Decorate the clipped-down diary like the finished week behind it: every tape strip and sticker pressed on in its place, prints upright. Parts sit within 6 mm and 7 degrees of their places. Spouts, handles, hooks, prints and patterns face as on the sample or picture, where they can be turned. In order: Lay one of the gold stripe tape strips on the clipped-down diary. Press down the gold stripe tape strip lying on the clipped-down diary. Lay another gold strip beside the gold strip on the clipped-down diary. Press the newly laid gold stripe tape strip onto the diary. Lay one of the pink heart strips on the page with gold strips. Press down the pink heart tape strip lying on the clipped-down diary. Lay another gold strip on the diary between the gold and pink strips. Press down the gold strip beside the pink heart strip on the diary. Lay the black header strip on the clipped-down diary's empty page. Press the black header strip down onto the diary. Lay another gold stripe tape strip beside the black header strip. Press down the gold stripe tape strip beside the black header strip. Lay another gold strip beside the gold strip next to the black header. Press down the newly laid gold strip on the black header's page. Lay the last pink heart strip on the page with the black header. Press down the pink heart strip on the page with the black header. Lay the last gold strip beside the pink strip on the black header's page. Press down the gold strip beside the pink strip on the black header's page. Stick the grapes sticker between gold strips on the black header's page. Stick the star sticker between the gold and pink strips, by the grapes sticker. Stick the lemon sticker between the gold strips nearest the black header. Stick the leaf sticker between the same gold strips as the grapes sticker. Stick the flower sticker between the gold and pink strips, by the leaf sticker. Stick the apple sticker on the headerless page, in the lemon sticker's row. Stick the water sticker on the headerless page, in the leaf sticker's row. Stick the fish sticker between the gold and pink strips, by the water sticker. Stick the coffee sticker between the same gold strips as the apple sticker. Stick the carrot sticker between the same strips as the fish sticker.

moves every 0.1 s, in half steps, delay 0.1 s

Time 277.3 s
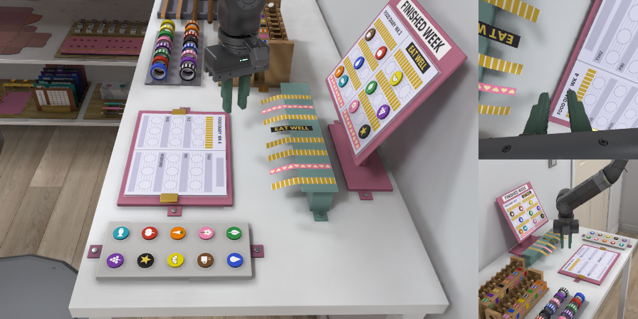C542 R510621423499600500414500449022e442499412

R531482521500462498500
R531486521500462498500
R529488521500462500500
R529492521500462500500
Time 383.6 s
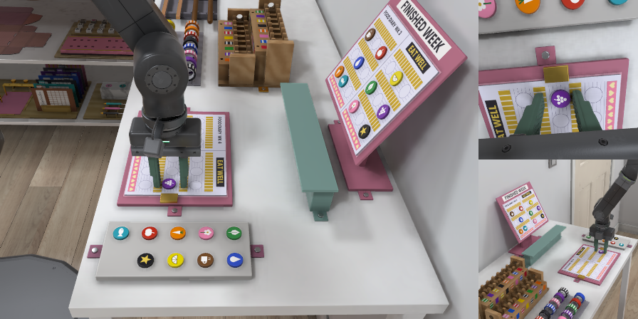C542 R481638385500600500400500497036e443495395

R524490500
R524498500501500496500
R518506501
R508510501
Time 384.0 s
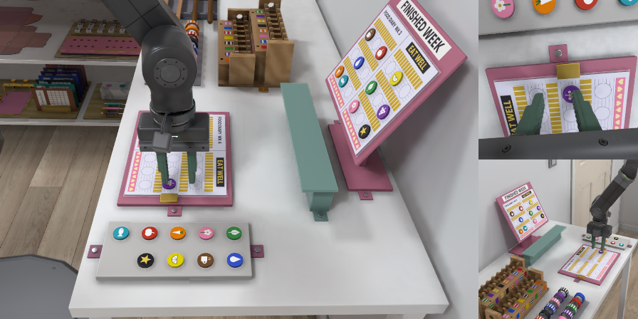C542 R486636385502600500400502497036e442495395

R502512500
R500512500
R498510500
R498514500499500504500
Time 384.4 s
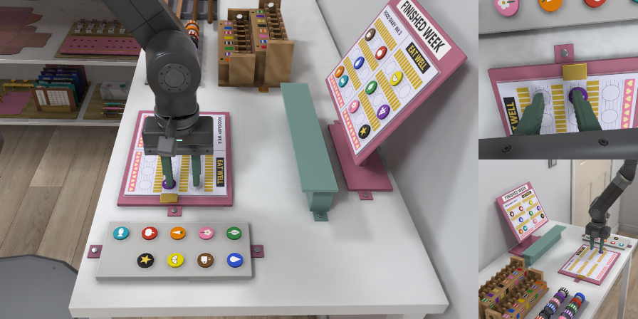C542 R487637386502600500400502497036e444496395

R498516500501500508500
R498516500
R498516500501500496500
hold
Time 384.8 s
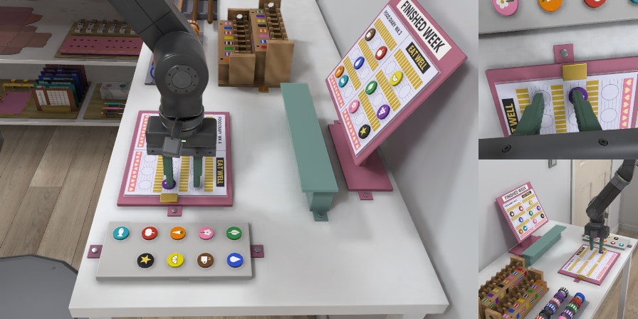C542 R487638386498600500400498497036e446497395

hold
hold
R498500500
R498482498500500498496
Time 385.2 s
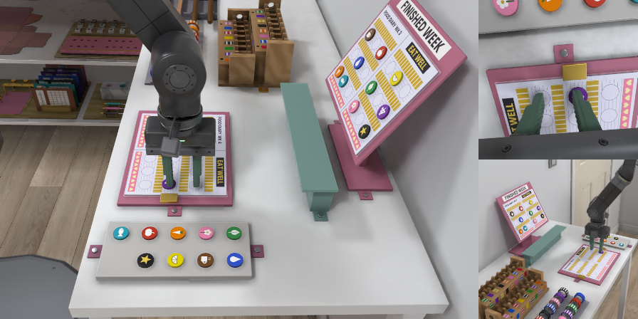C542 R487638386499600500400499497036e445497395

R496470487
R491468472
R486478453
R482486438
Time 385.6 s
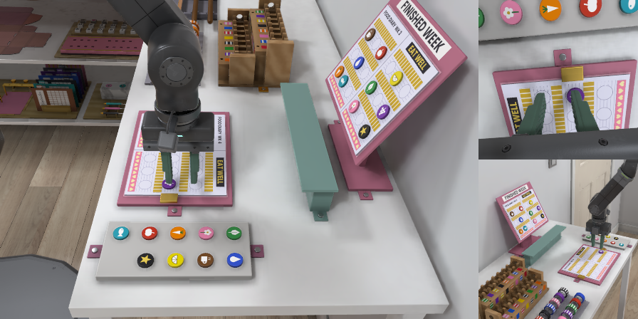C542 R486633383500600500400500497032e442494392

R479494421
R477498409
R474502402
R476506405
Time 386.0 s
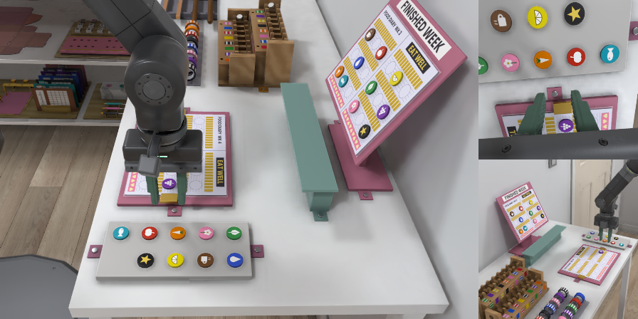C542 R482632366500600501400500497032e440492382

R478508417
R483508434
R488510453
R491510472
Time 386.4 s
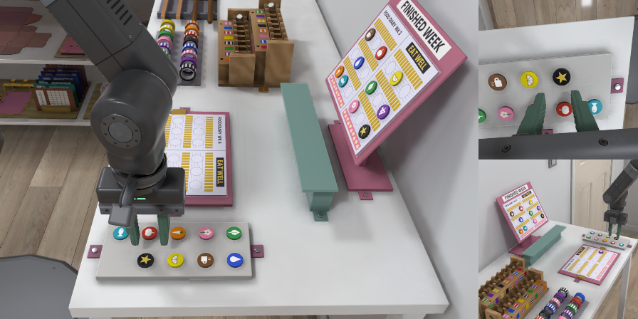C542 R478633348500600501400500497032e440493371

R494506487498500500500
hold
hold
R498498502
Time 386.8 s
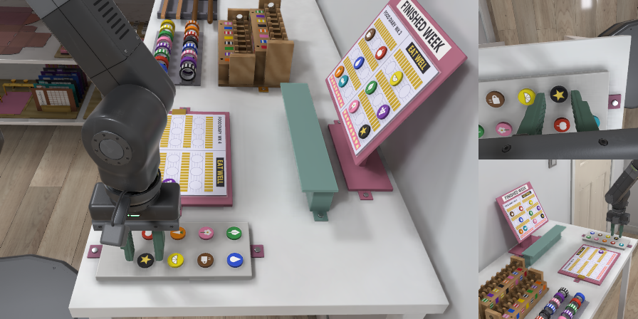C542 R477635344500600500400500497032e441494368

hold
hold
hold
R497498504
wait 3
R498510500
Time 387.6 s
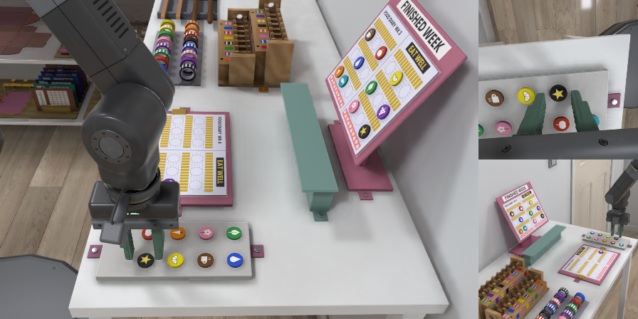C542 R476635344500600500400500497032e441494368

R498520500
R500520500
R500512502
R498504502
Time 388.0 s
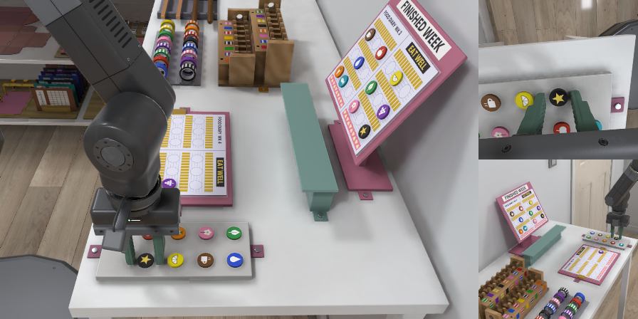C542 R477638344500600500400500497032e443496368

hold
R498500502500500500485
hold
hold
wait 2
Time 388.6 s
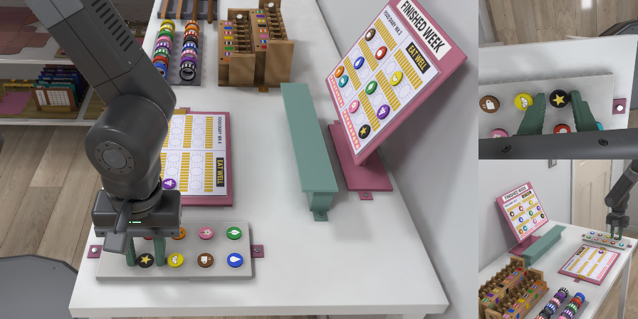C542 R477639344500600500400500497026e444496368

hold
R498500500
R496500501
hold
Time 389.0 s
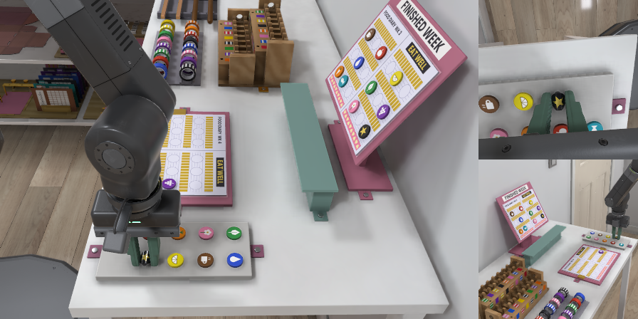C542 R476639344500600500400500497017e444496368

hold
R498498502
hold
hold
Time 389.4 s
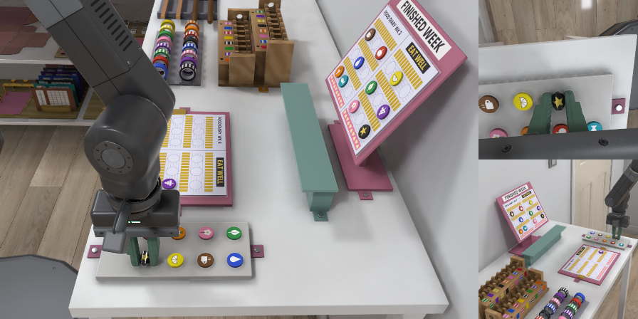C542 R476639344500600500400500497017e444496368

hold
hold
R496476511500500500506
R493456527
R490462549
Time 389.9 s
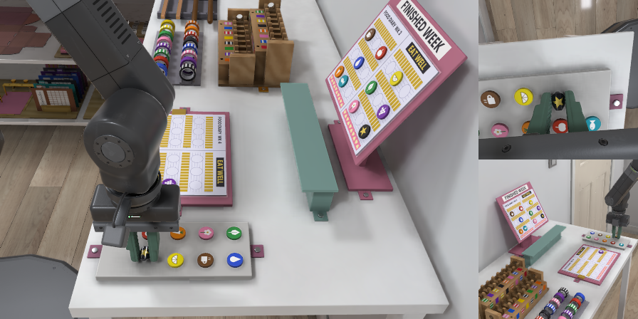C542 R476635346500600500400500497017e442495369

R487482565
R486494581
R485500591
R484500595
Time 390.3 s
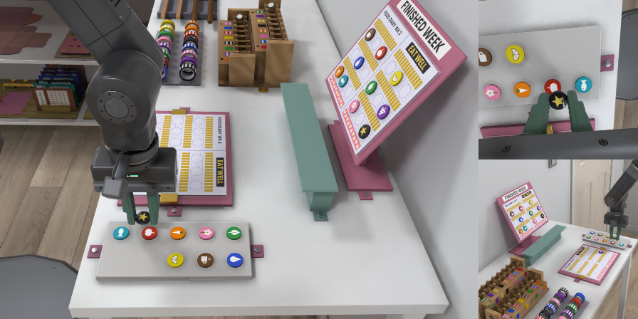C542 R474632361500600500400500497023e438490378

R482500592
R484502580
R489504565
R490506545
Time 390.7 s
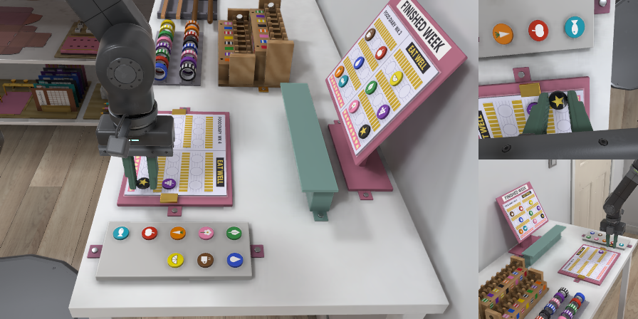C542 R471632380500600500400500497023e436489390

R493508527
R496506513
hold
hold
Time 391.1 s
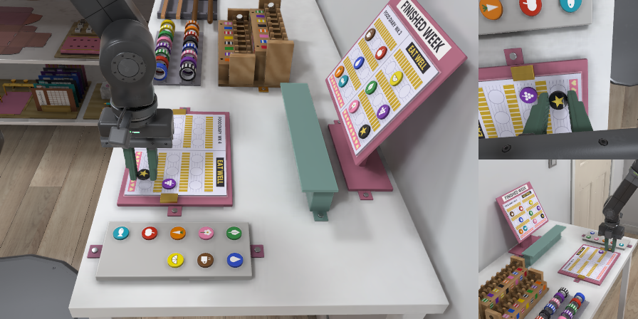C542 R470634385500600500400500497023e436490395

hold
hold
R500510500
R500520500
R500520500
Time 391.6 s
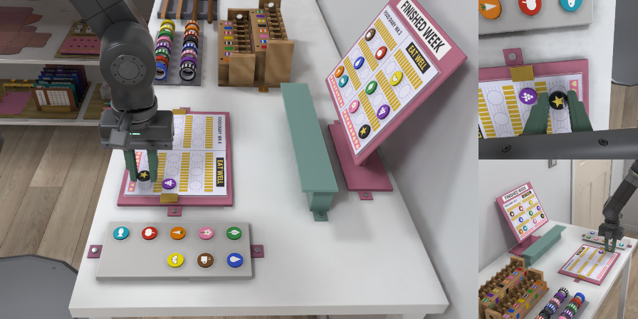C542 R470635385500600500400500497023e437490395

R498516500500500500513
hold
hold
hold
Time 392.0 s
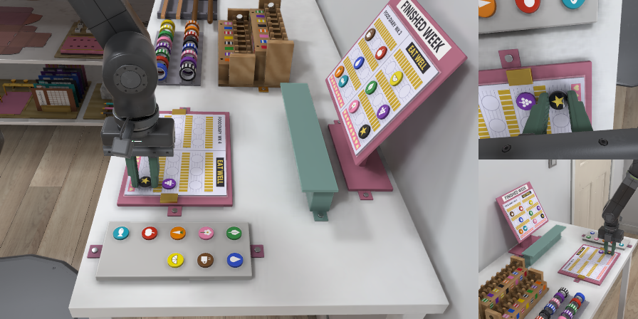C542 R470638385500600500400500497032e440493396

hold
R498490498
R502482498
R514484500501500496500
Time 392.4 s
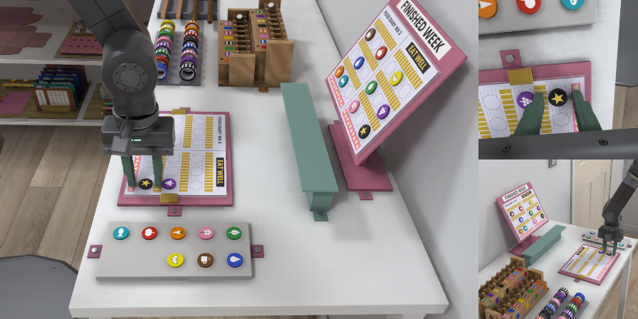C542 R470637385500600500400500497036e439492396

R524490502
R522498500499500496500
R518506499
R510510502
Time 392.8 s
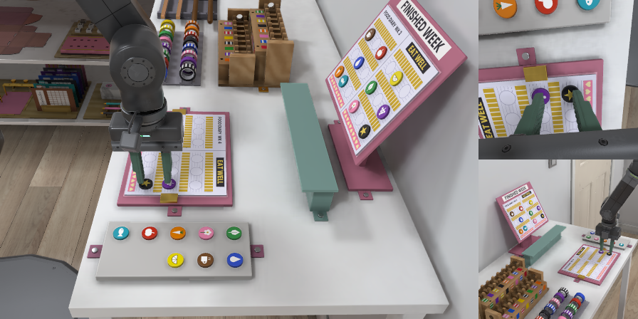C542 R475636385503600500400503497036e438492395

R502512500
R498512500
R496510499
R496514499501500504500
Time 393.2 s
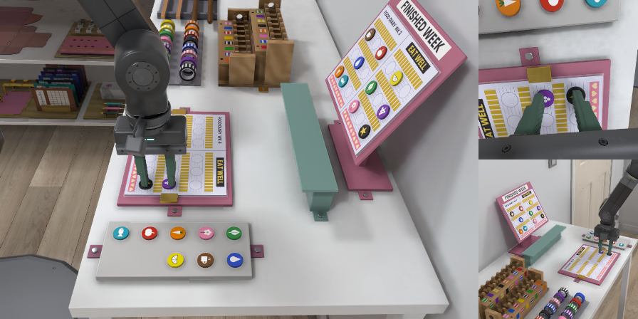C542 R476637385503600500400503497036e441493396

R498516500500500510500
R498516500499500504500
R498516500501500496500
hold
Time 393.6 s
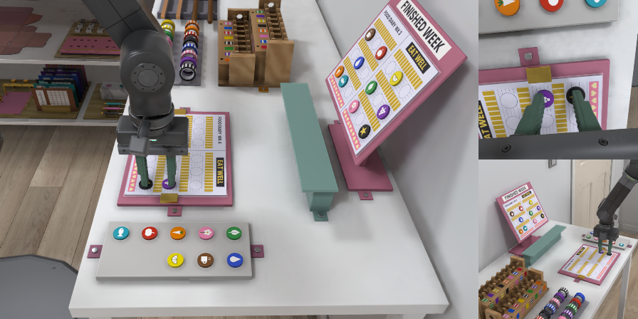C542 R476638385500600500400500497035e441494395

hold
R496498499
R496482497500500500496
R502470488
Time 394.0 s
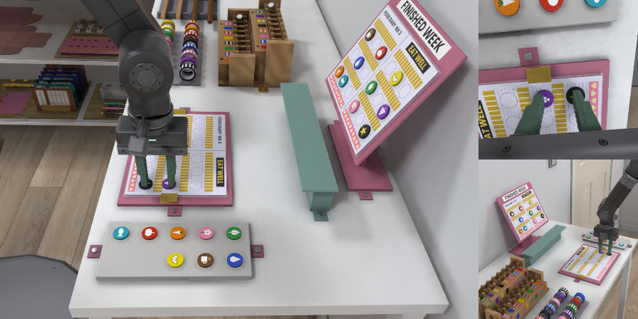C542 R476637385500600500400500497036e441494395

R506468475
R512478455
R517488438
R522494421
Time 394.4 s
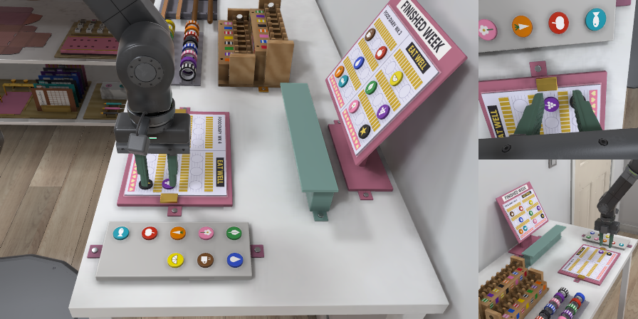C542 R478632378500600500400500497036e438490391

R526498409
R526502405
R526504407
R522506419
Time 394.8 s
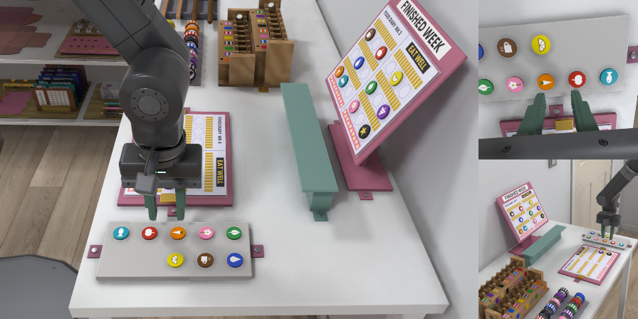C542 R484632358500600501400500497032e441493379

R517510434
R512510455
R507510473
R504506489
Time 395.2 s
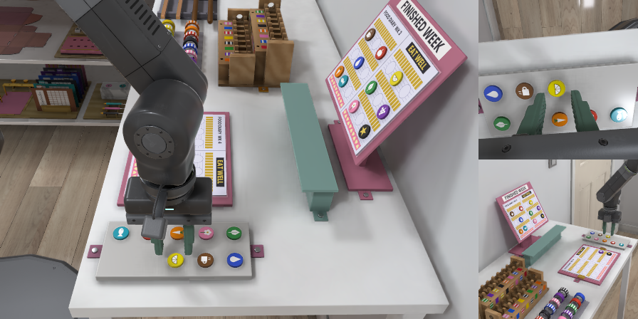C542 R487634345500600501400500497032e444496370

hold
R498498500
hold
R498500502
R497510504
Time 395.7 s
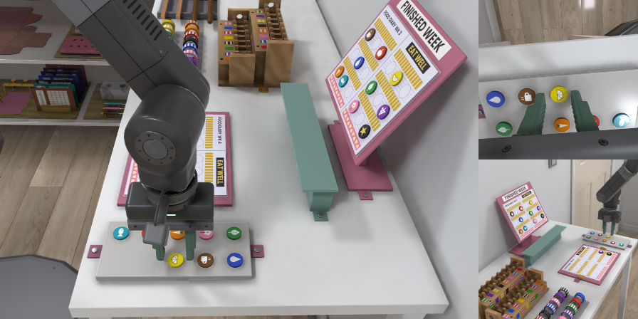C542 R488635344500600500400500496032e445497369

R496520501
R496518501
R498510502
hold
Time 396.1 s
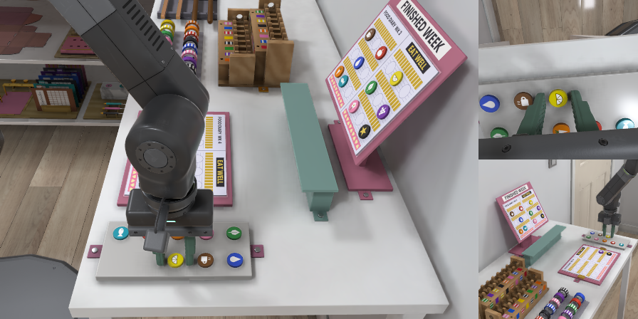C542 R488638345500600500400500496032e447499369

hold
R498500500500500500485
hold
hold
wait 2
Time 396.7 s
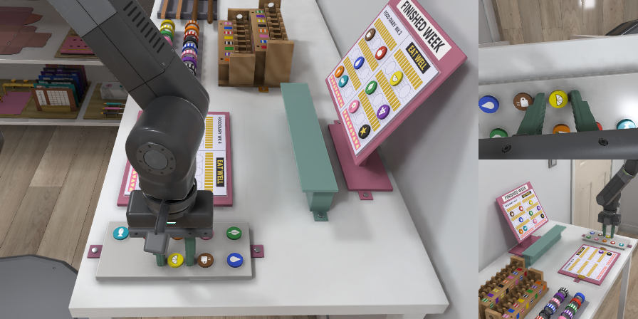C542 R488639345500600500400500496027e448500369

hold
hold
R496498501498500498500
R492498501
